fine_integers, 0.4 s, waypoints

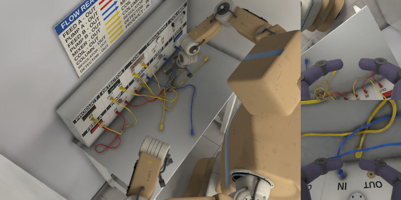R 466 -397 52, 40 -23 -89, 50 87 1, 22, tips 0 -20 130, 0 19 131. L 334 180 231, 9 -11 -99, 77 64 0, 22, tips 0 20 130, 0 -19 131. Base. Camera 134 492 1390, 25 -44 -86, -93 -35 -9
46638,-39681,5247,6967,25804,-1595,2214,0,-1955,12978,0,1919,13104,33426,18015,23120,12735,27286,-856,2195,0,1955,12966,0,-1900,13081,0,0,0

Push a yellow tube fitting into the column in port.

48249,-39053,4025,7376,25809,-1765,2258,0,-2005,12979,0,1943,13114,33415,18007,23131,12735,27277,-867,2205,0,2017,12986,0,-1877,13069,0,4,1
